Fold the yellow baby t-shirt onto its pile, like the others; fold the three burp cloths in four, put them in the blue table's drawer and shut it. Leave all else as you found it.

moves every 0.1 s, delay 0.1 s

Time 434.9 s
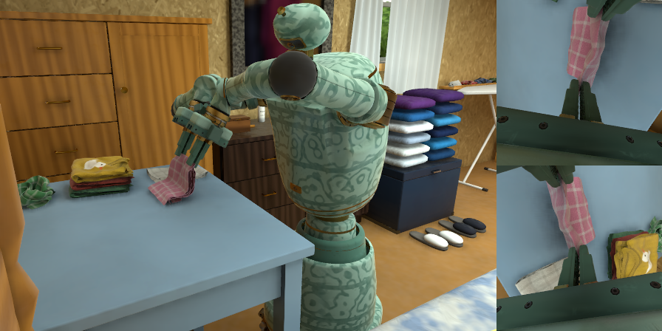C517 R449574509461586467425450457004e440551588 L462574488452586483575550543005e520512435

R515515508502500497500 L515515509502500496500
R515515509503499497500 L515516509502500496500
R514515509503499496500 L515515508502500496500
R515516508502500496500 L515515508502500497500
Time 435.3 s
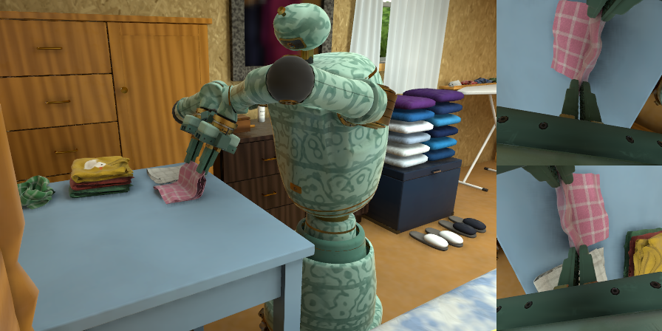C517 R454579512464588469423454456004e441552589 L467579491456589485577546544005e519513435

R515515508502500496500e503511502 L515515508502500497500
R515514508502500497500 L516515509502500496500
R516514509502500497500 L516515509502500496500
R515513508502500497500 L515513508501500497500
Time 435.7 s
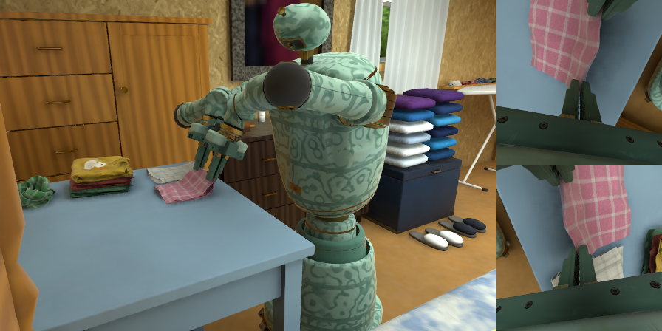C517 R461587516469591472421459454004e442557591 L474587495461591488579540546005e518517436

R513511507 L513510507
R510508506 L511507506501500499500
R508505505 L508505505
R505502503 L505503502
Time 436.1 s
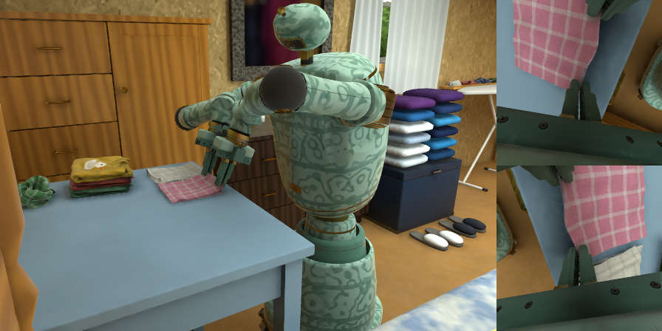C517 R466591519471592473420462454004e442558591 L479591497463592489580538546005e516518437

L502501501
R500500500500500499500
hold
hold
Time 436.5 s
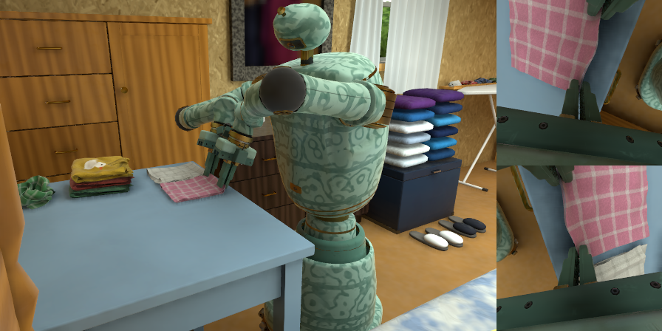C517 R467591519472592474420462454004e443559591 L479591498463592489580537546005e516518437

R502494501501500500519 L501494500500500499518
R503487502501500500522 L502488500500500499522
R503477503501500499500 L503478500501499498500
R501471503500502497500 L504471500502498497500
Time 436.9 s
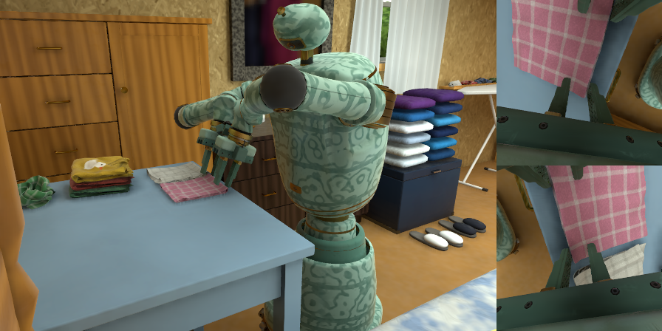C517 R467589520472593474419463454026e442556591 L480589498464593489581537546027e517516437

R498473502498509496500e495474499 L502472496503496498500
R495478500496515496500e496479500 L500478493503494499503
R491483498495518497500e497483501 L498484488503493499500
R488485497494519497496e498486503 L496486486503493499500
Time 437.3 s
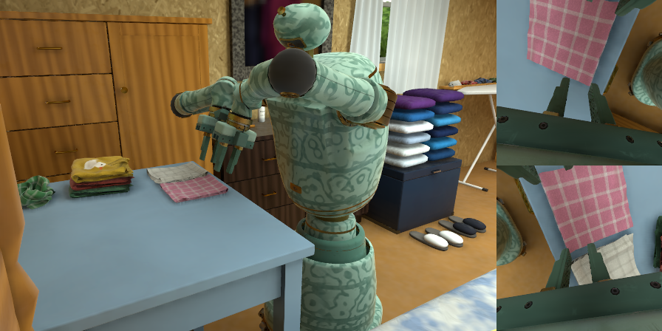C517 R466578520474593475412466468026e439543590 L480578496467594491578532553030e522508434

R486486496494519497500 L496487483503493499500
R485488496494518496500 L495489481503493499503
R483489495494518497500 L495490480503493499500
R482490495494518497500 L495491480503493499500
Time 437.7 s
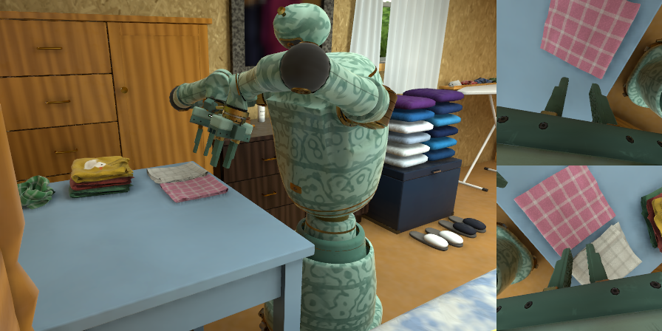C517 R461573519471592474405469492022e439540592 L479573489469595492574529561033e527507430

R483490495494518497500 L495492480503493499500
R483490496495518497495 L495493481503493499500
R483490496495519498500e500492498 L496493482503493499500
R483490496495519498497 L496492483504493499503
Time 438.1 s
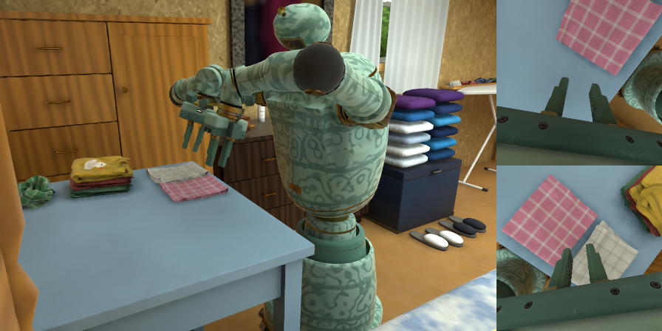C517 R452568517468592475406474523017e438535593 L476570480472596494567524570033e533508425

R482490496495519499500 L497493483504493499500
R481490496495519499500 L496493483504493500500
R481490496495519499500 L496494482504493500500
R481491496495519498495 L496494482505494499500
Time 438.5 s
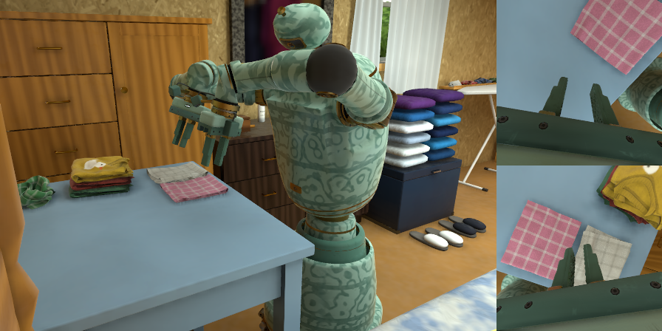C517 R444565515464591478416479550015e438531592 L474567473473596497560519578036e538508421

R480491496495518498500 L497494482505494499500
R479492496495518499500 L497494482504493500503
R479492496495519499500e500495494 L497495482504493499500
R479492496495519499500 L497495482504493499500
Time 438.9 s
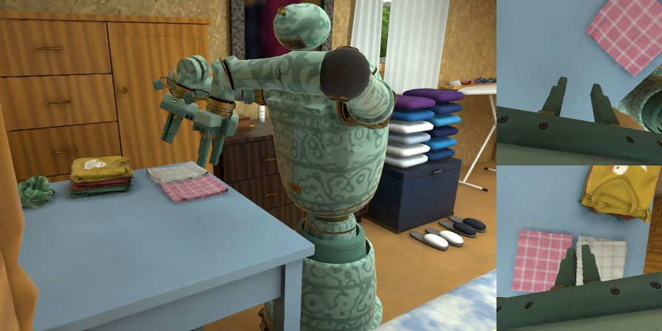C517 R437562513461590481430484569010e438528591 L473565466474597501553514584039e542510419

R478492496495519499500 L496496481504493499500
R477492496495519499497 L496496481504493500500
R477494495495519498500 L496496481504493500500
R476494495495518498495 L496497481504493499503
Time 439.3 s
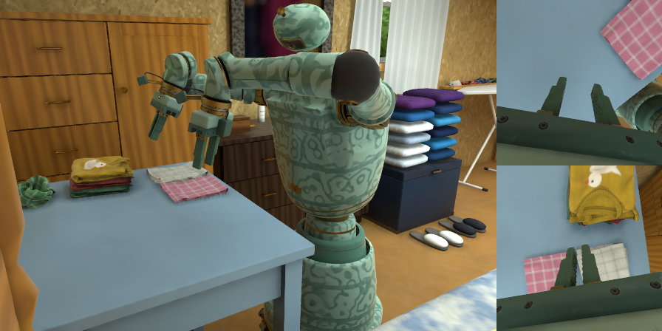C517 R426558511459590487454492589004e439525587 L471563457475597505543507590039e546511416

R478495496496517499500 L497498483504494499500
R480496496496515500500 L498498485504495500500
R485496496497512500500 L498498487503496500500
R489497498498509500500 L498499491501497500500
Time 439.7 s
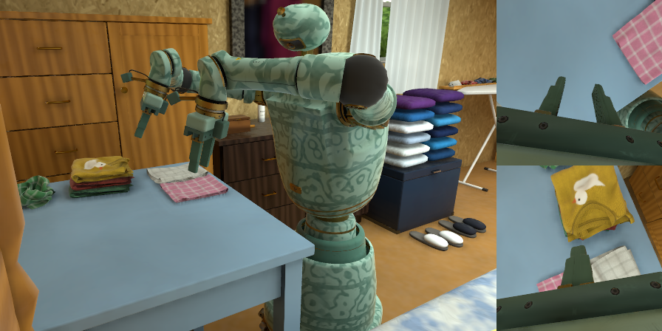C517 R417557509458590492476498597000e439523583 L470563450476597508536501593042e548513414

R494498500498505500500 L499500496
R498499500499501500500 L500500499500499500500
L501499500
R501500500
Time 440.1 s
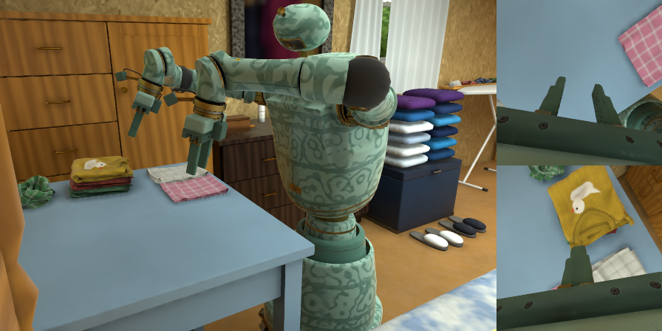C517 R414556509458590493483500598000e439522583 L469563448476597508534500594042e549513414

hold
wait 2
R501500501
hold
hold
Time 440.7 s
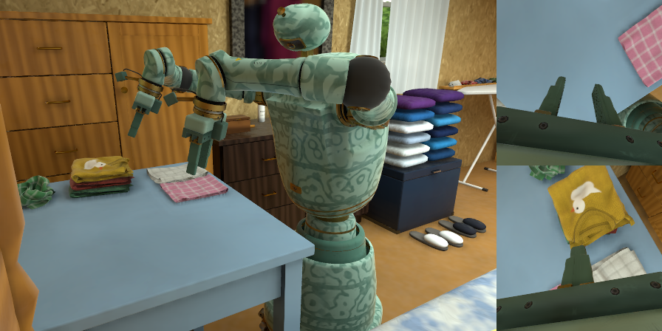C517 R415556509458590492482500598000e439523583 L470563448476597508534500594042e549513414

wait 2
B503502500
B506506500
B509509500
B511512500
